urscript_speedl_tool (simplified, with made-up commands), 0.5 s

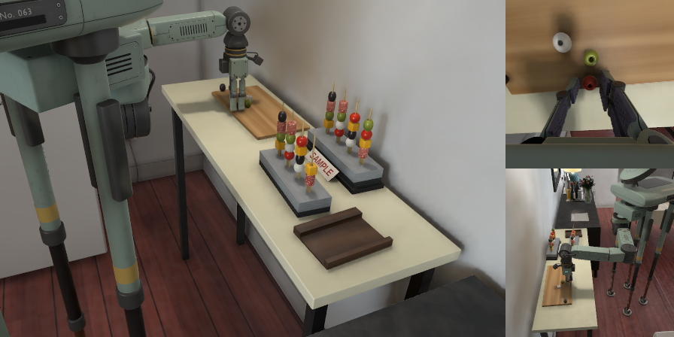R -35 561 1301, 0 100 0, 34 0 -94, 35. Base. Camera 598, 2 53 85, 100 -4 0

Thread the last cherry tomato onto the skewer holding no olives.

speedl(in_tool([0.000, 0.000, 0.000, 0.00, 0.00, 0.00]), a=5)
rq_move(207)
set_base([0.000, 0.000, 0.000])
